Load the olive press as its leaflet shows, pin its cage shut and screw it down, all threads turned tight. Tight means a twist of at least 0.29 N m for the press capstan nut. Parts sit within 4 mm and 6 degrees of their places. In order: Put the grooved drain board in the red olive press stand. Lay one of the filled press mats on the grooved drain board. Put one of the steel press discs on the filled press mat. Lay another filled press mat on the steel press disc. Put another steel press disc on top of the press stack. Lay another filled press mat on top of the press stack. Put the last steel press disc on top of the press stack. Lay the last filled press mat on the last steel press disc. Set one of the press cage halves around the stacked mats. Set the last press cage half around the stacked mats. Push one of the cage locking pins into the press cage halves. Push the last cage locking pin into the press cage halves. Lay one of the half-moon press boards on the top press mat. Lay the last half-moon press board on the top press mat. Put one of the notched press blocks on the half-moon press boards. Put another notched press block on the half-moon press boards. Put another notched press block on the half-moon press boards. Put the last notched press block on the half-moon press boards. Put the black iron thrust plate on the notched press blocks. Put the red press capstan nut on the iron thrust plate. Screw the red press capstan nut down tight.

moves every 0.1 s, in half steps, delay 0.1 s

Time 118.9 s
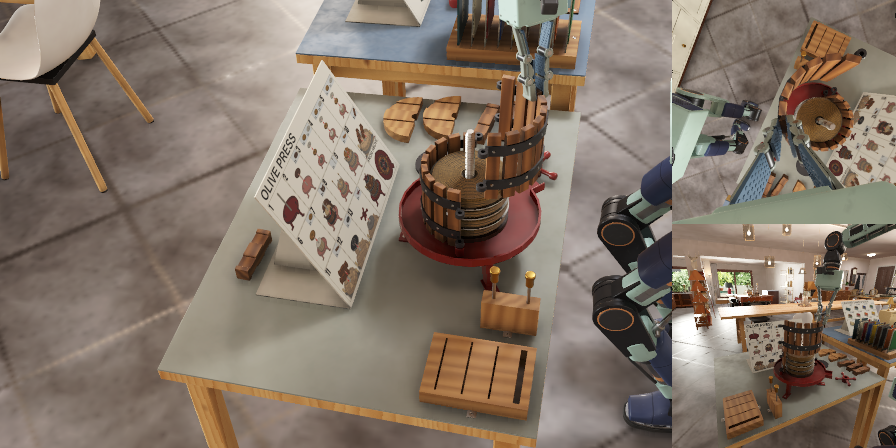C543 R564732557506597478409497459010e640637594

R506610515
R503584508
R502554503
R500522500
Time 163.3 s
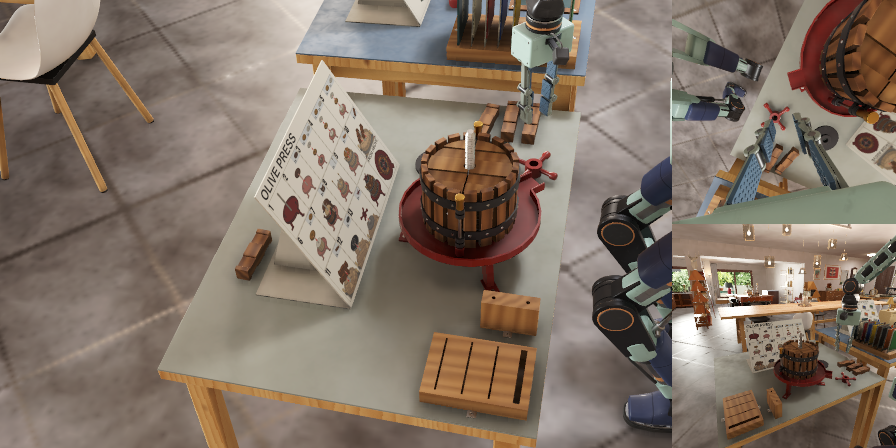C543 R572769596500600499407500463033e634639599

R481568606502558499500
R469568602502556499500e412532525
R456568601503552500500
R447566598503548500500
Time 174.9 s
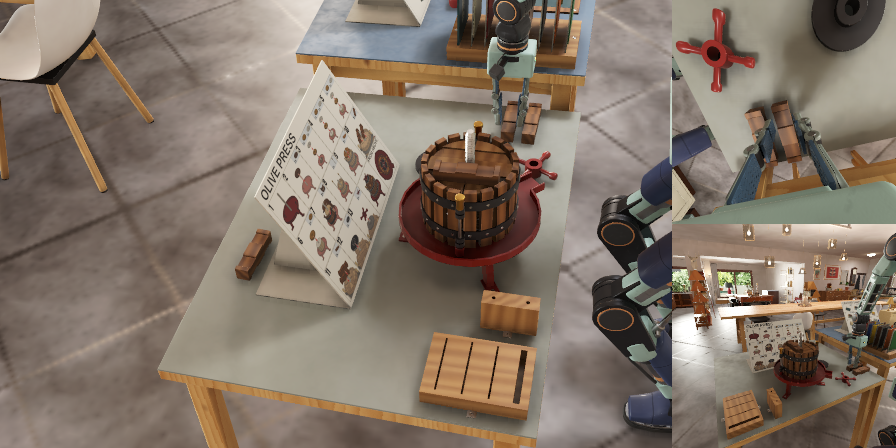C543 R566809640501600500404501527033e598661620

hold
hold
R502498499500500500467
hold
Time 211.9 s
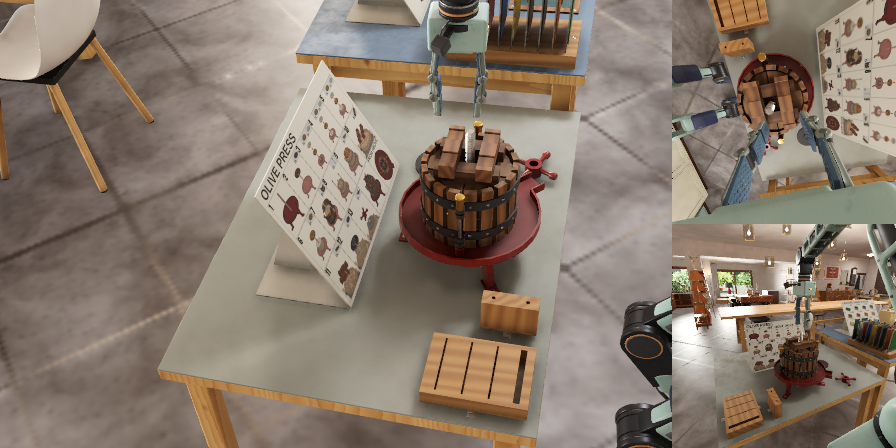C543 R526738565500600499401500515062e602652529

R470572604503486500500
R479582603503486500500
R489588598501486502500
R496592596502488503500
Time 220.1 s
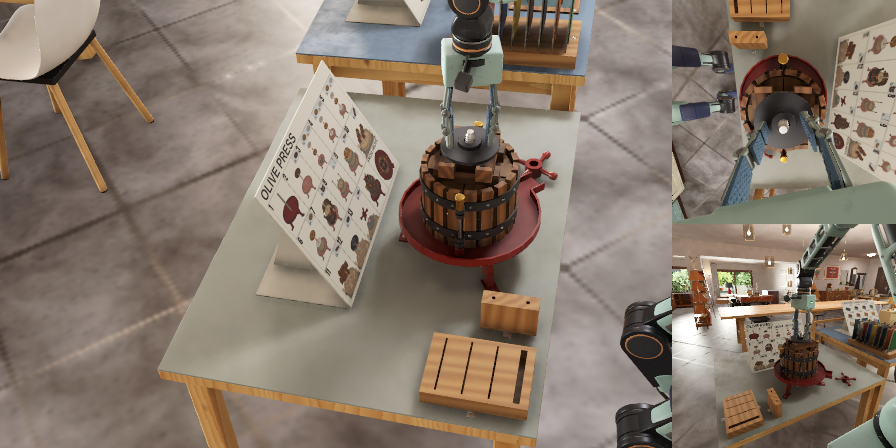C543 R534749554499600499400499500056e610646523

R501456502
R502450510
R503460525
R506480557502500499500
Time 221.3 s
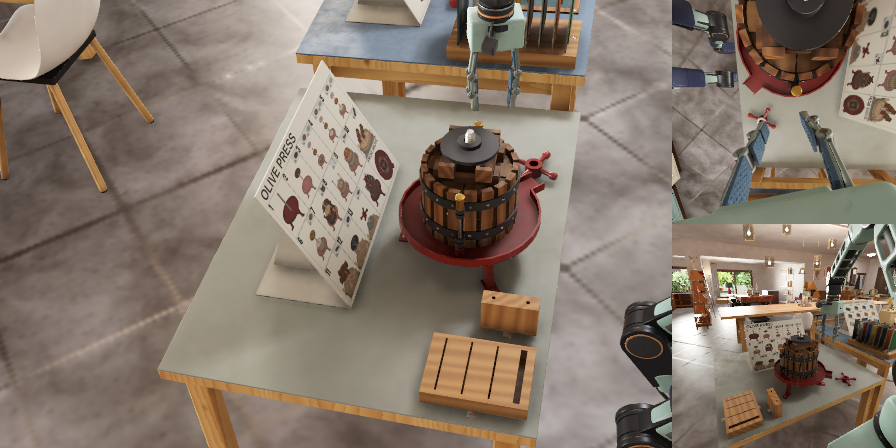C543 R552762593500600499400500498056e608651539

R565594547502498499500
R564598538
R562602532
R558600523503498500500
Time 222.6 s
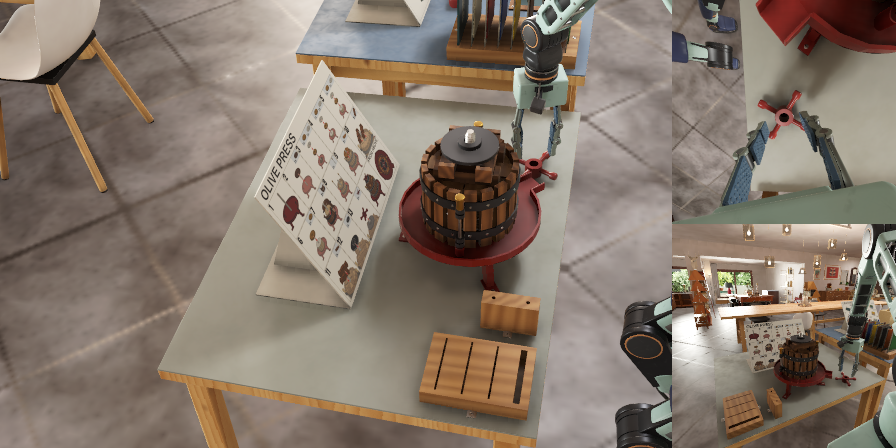C543 R574801605500600500400500496056e603663557

R498538501
R498544501497500500500
R500536503
R501520502
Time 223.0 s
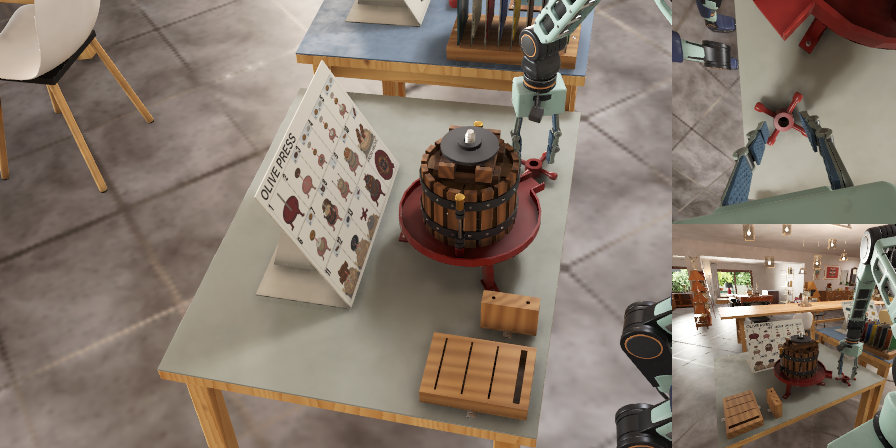C543 R574808605501600499400500496056e601668561

hold
hold
R500498500501500502460
R500500500500500500460
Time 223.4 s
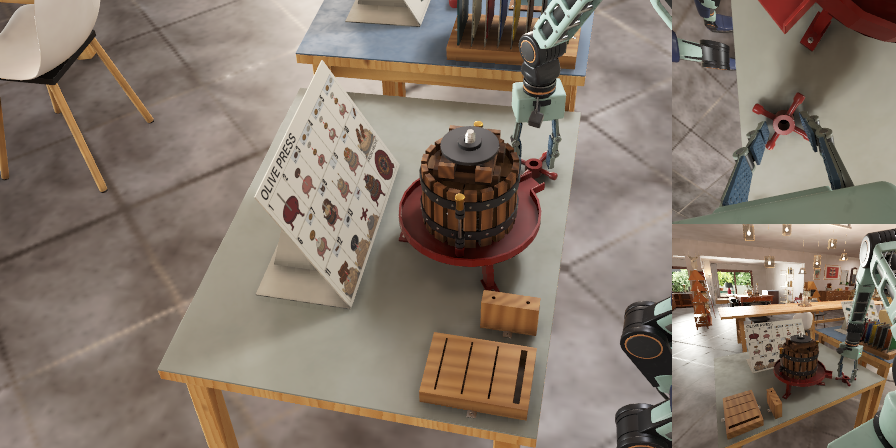C543 R574810605500600499400500496056e601668561

R500500500500500500460
R500500500500500500460
R500500500500500500490
R500500500500500500490
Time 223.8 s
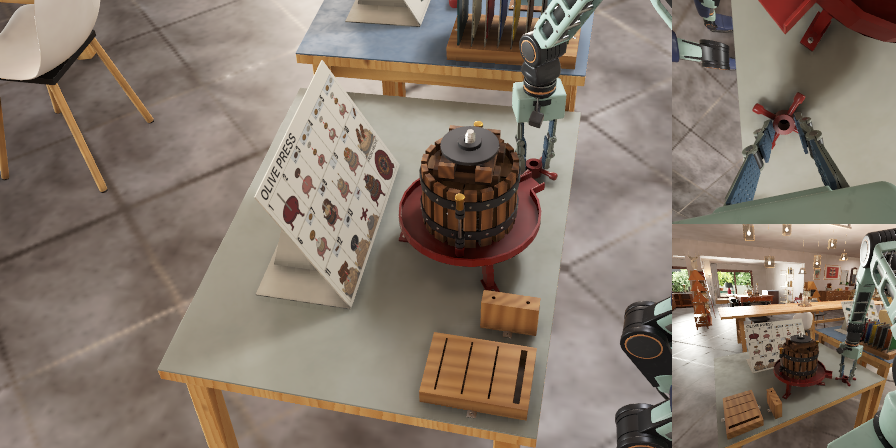C543 R574810605500600499400500496035e601668561

R499502498500500500490
hold
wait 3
R499480498
R499452498
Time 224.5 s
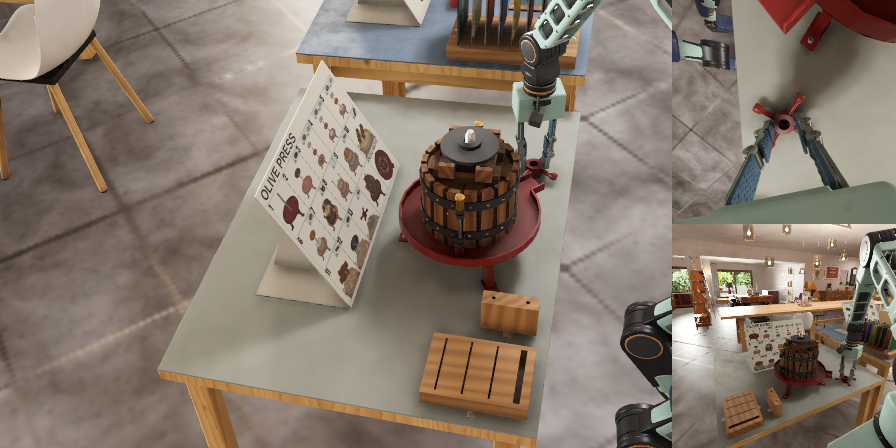C543 R574808605500600499400500496035e601667560

R495416496
R491392491e526444447
R487382482
R480382472
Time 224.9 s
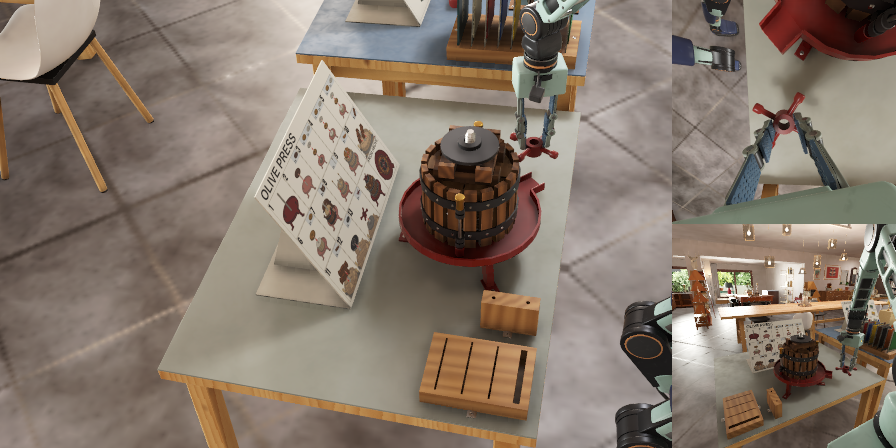C543 R572787603500600499400500496035e608656550

R476384466500502500500
R470386460
R463392455499502498500
R460396450499502498500
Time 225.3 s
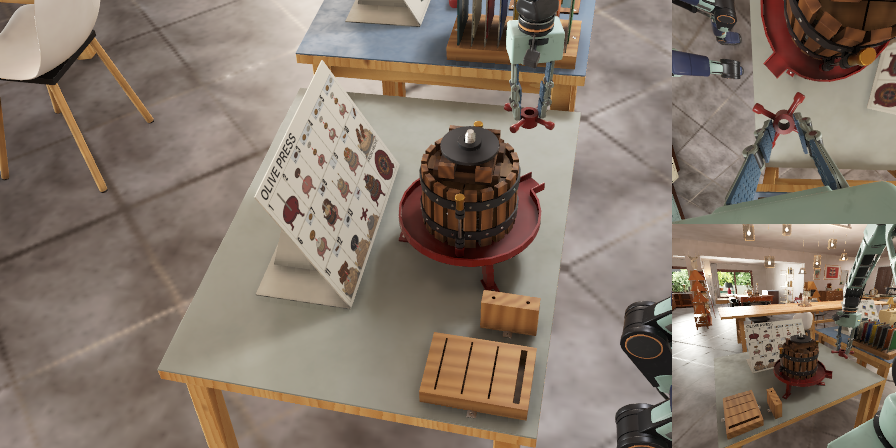C543 R566763594500600500400500497035e616647538

R455402443
R452404439500502500500
R447414432
R443422425498502501500
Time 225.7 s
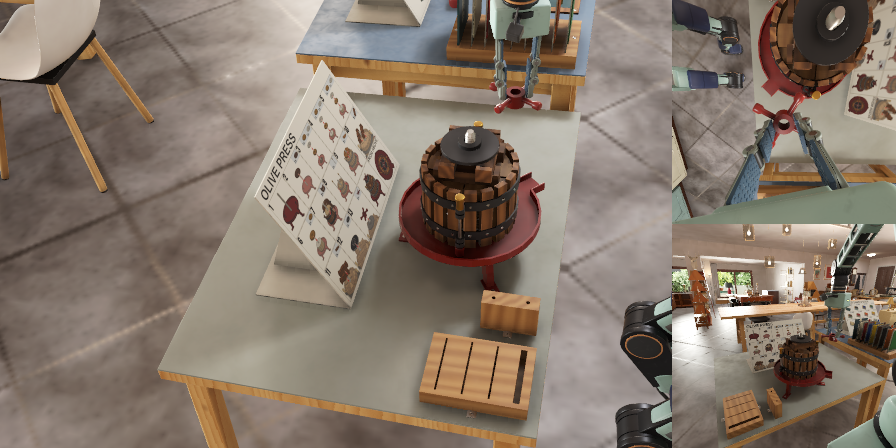C543 R555743581501600500400501499035e620643529

R436434420
R433446415498502501500
R432468413500502500500
R436488420
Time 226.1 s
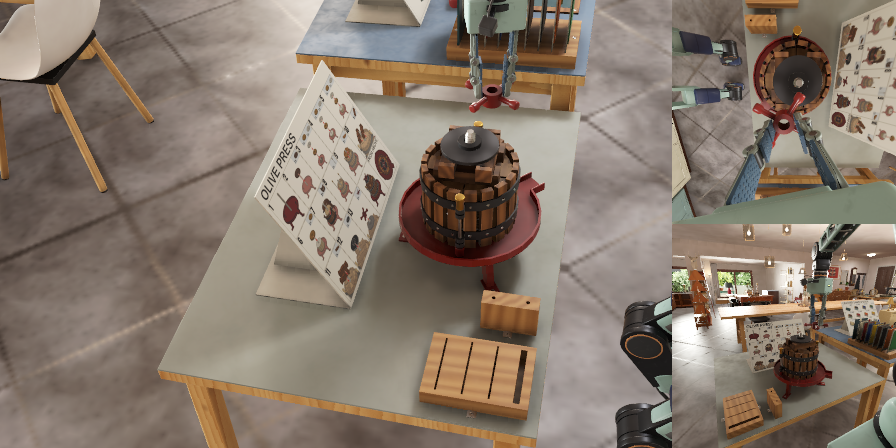C543 R542731563500600500400500500035e619642525

R453508440e473510482
R473516465
R490512485
hold
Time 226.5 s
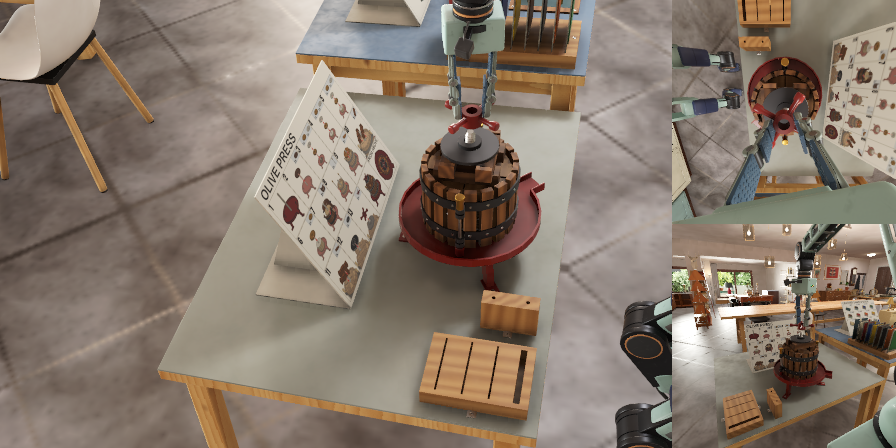C543 R535734554501600500400501500035e614644522

hold
R500498500
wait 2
R500500500
R498504501
R498508501
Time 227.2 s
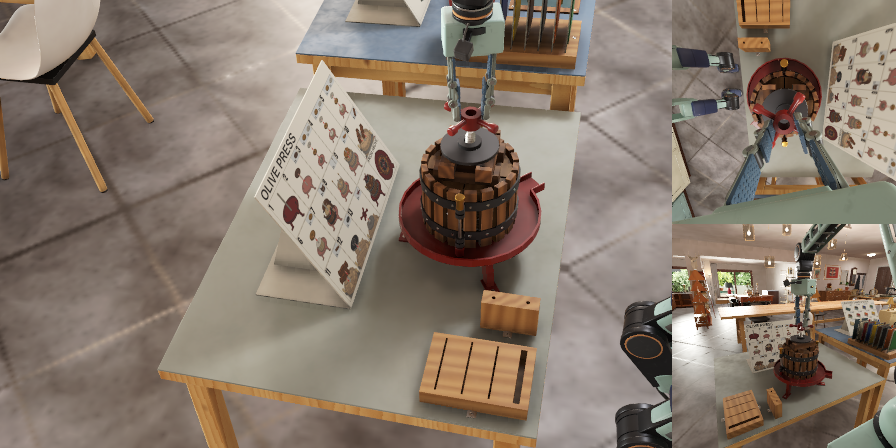C543 R535734553500600500400500500035e614644522

R500510500
R500508500
R500508500
R500508500
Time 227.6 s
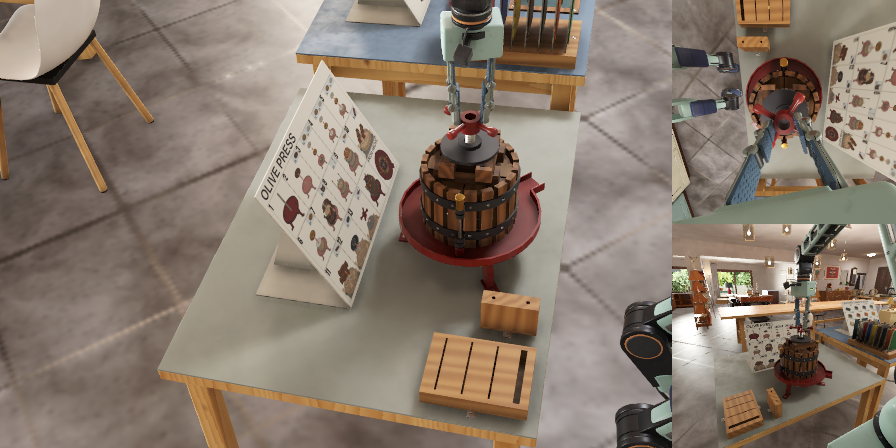C543 R534736554500600499400500500035e614645522

R500510500
R500510500
R499512498
R499512498
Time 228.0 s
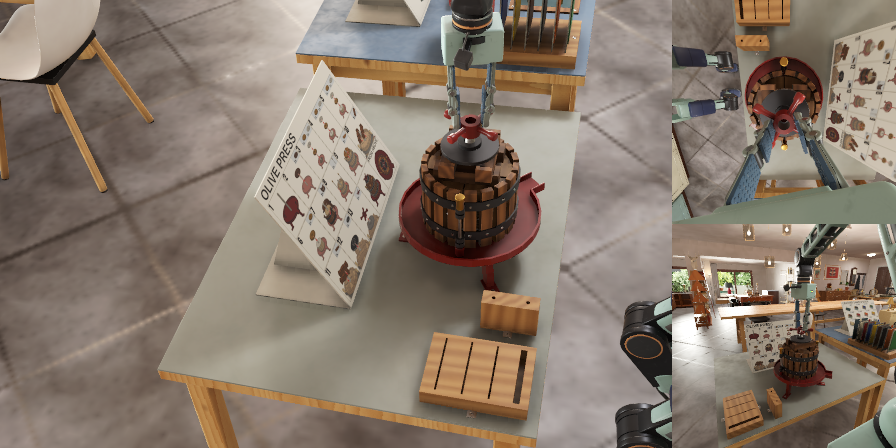C543 R535738554500600500400500500035e613645522

R500500500
hold
hold
hold
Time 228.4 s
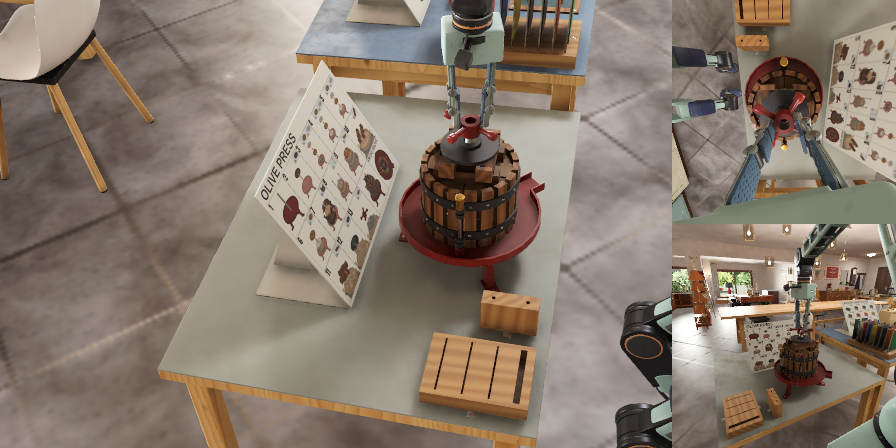C543 R535738554500600500400500500035e613645522

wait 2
R500498500500512500500
R503498500500528500500
R503498500500544500500
R503498500500556500500
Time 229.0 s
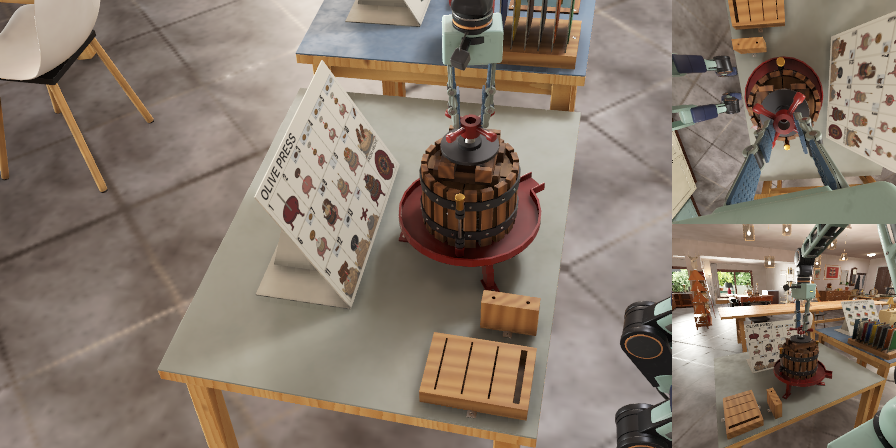C543 R535738554500600500401500514035e613645522

R503498500500562500500
R503498500500562500500
R503498500500562500500
R503498500500564500500
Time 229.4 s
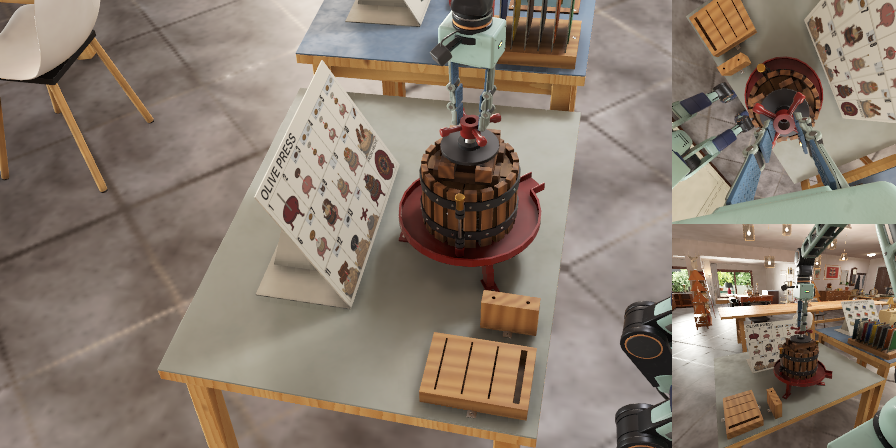C543 R535738554500600500418500557035e613645521

R503498500500564500500
R503498500500562500500
R503498500500562500500
R503498500500564500500
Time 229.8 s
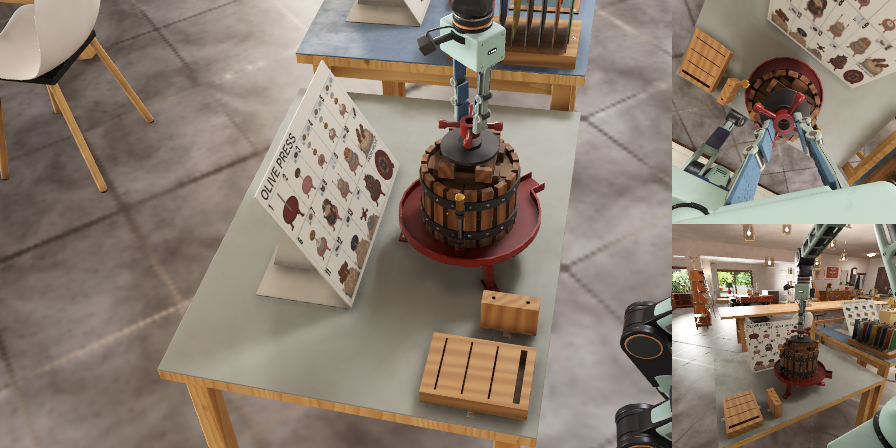C543 R535738554500600500452500588035e612645519

R503498500500564500500
R503498500500564500500
R503498500499564498500
R503498500499562498500e491504487
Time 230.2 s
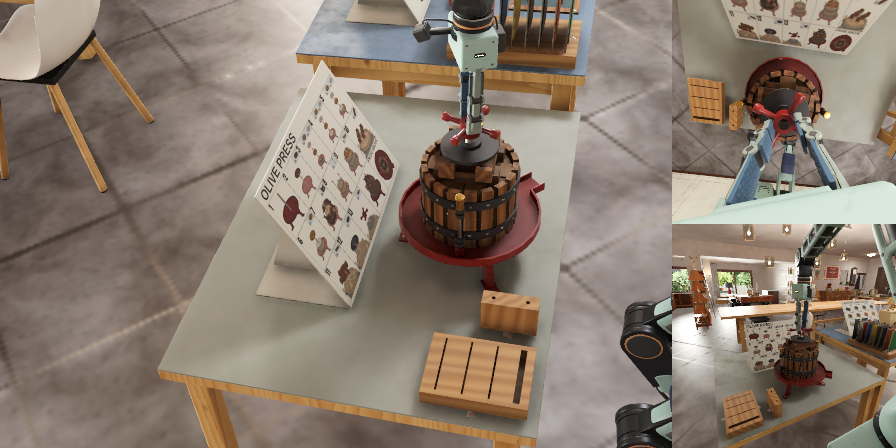C543 R535738554500600500498500600035e612645518

R503498500500562500500
R503498500500558500500
R503498500500546500500
R503498500499532498500
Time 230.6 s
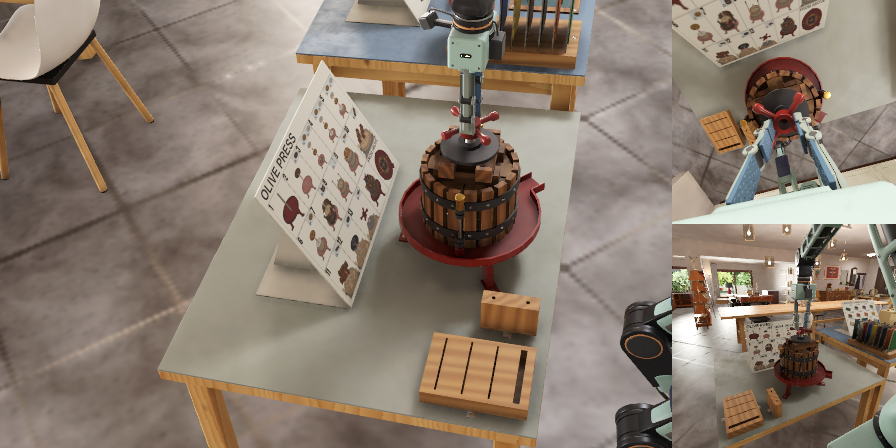C543 R535738554500600500537500593035e611645515

R503498500499516498500
hold
hold
R503500500500500500510
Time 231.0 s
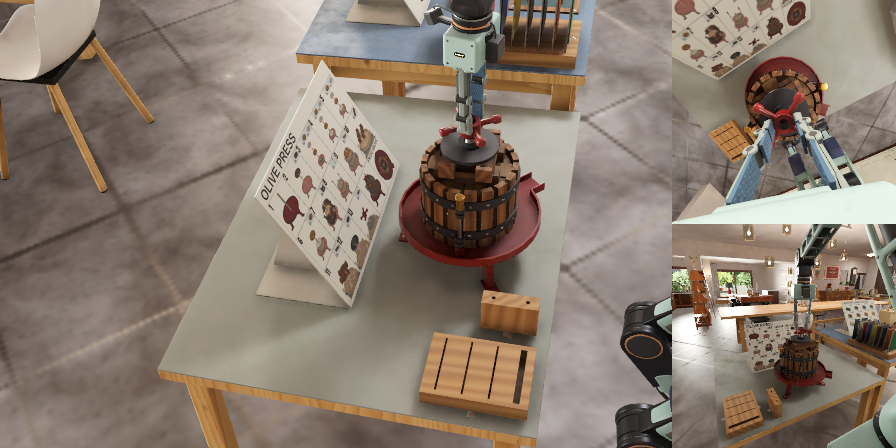C543 R535738554500600500550500587035e610646515

hold
hold
hold
hold
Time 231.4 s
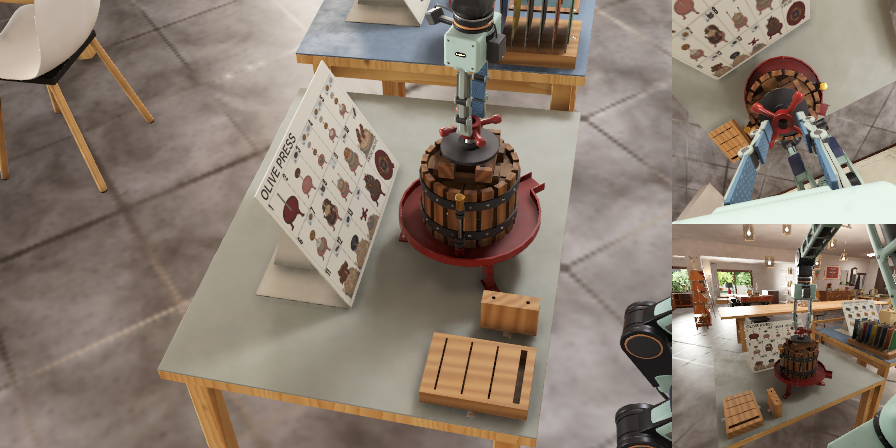C543 R535738554500600500550500587045e610646515

hold
R503486498500500500460
R513474494500500500460
R524478486500500500460
R535494477500500500466
